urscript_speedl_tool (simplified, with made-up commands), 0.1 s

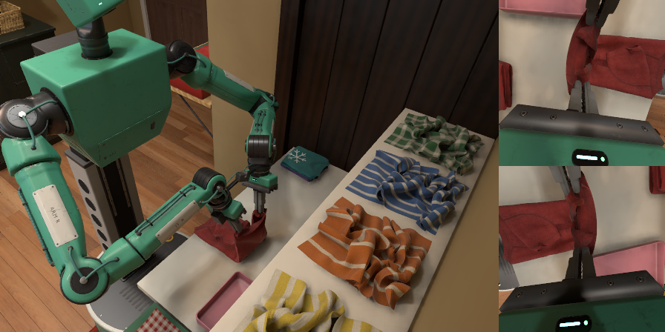R -14 874 722, 36 93 4, 76 -27 -60, 3. L 56 878 805, 4 93 -36, -75 26 60, 3. Base. Camera 1812, 2 66 75, 100 -3 0

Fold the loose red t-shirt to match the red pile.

right: speedl(in_tool([0.002, -0.027, -0.002, 0.00, 0.00, 0.00]), a=5)
right: rq_move(242)
left: speedl(in_tool([-0.001, 0.028, -0.002, 0.05, 0.01, 0.01]), a=5)
left: rq_move(243)
set_base([0.000, 0.000, 0.00])
